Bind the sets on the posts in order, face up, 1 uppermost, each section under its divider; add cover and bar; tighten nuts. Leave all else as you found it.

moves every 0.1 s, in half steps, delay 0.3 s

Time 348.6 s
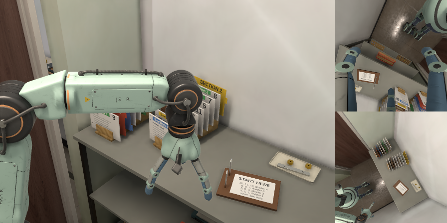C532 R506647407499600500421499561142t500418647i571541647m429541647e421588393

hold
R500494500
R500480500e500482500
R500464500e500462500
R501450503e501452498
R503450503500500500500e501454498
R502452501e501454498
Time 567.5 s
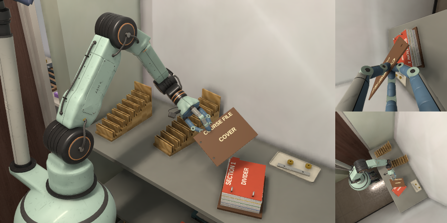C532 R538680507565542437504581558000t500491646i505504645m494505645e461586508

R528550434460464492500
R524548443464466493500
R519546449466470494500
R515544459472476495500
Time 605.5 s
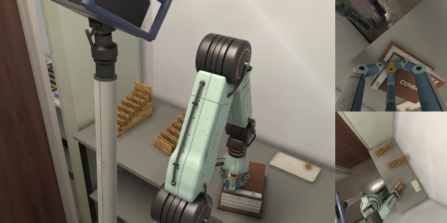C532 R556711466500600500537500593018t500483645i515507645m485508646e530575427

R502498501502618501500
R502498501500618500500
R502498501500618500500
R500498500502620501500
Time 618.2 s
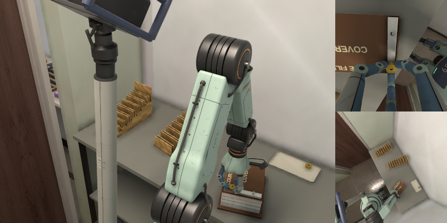C532 R556711466500600500429499430021t500482646i517509646m484509646e531575427

Rt500524484i469484476m530482476
Rt500523485i470485477m529482477
Rt500523486i470486478
hold
R498498499500508500500
R498498499500550500500
R498498499500594500500
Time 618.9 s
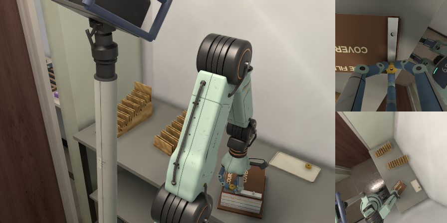C532 R556711466500600500429500430017t500485645i515507645m485509645e531575427

R497498501500614500500
R497498501500618500500
R499498502500618500500
R499498502500618500500
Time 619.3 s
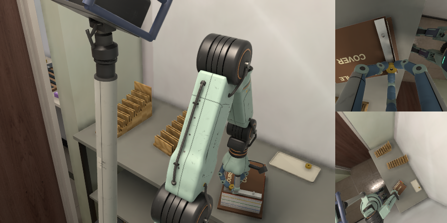C532 R556711466500600500408499460017t500485645i515507645m485509645e531575427

R499498502500618500500
R499498502500618500500i469487478m528481477
R501498503500620500500
R501498503502620501500t500522486
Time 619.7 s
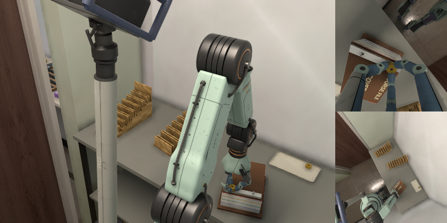C532 R556711466500600500411500546017t500485645i515507645m485509645e531575427

R501498503503618499500
R503498503500618500500
R503498503500618500500
R503498503500620500500t500523486i469486477m529481476
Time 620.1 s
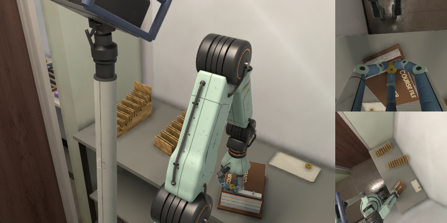C532 R556711466500600500491500600017t500485645i515508645m485509645e530575427

R504498502502620501500
R504498502502618501500t500524485m530482476
R504498502500618500500
R504498500500620500500
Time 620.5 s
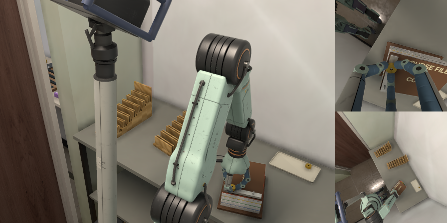C532 R555711466500600500563500578017t500484645i514508645m484508645e531575428

R503498499500618500500
R503498499500620500500
R503498499500620500500
R501498498500618500500
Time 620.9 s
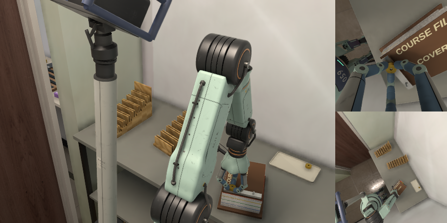C532 R556711466500600500599500489017t500484645i514508645m484508645e531575428

R501498498501618498500
R501498498500610500500t500518490i476489484m524485483
R500498500500568500500t500506497i491496496m509494496
R500498500500524500500t500499500i501500500m499500500
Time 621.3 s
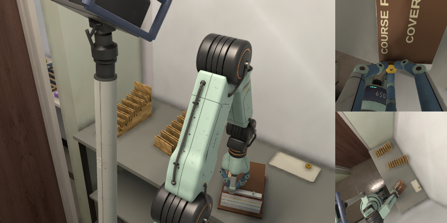C532 R556711466500600500553500415017t500485645i514508645m484508645e531575428

Rt500497500i502501500m498501500
Rt500496500i503502500m496502500
hold
Rm498501500
